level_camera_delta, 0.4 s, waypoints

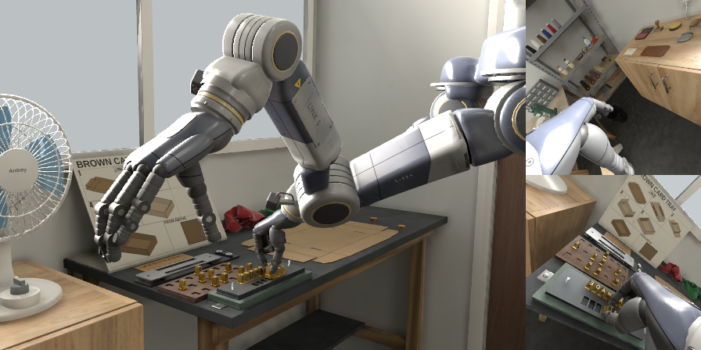R 16 352 1103, 0 100 0, -73 0 69, 1, tips 15 34 124, 16 55 125, 7 45 63, -10 43 56, -22 42 51. L -106 143 541, 0 100 0, 85 0 52, 96, tips 15 12 123, 21 -106 124, 4 -106 125, -13 -107 122, -28 -104 102. Base. Camera 406, 0 13 99, 100 -1 0

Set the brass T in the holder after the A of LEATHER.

R500502501503500500499t502511497i502490496m500500500r500499500l500500500 L500500500
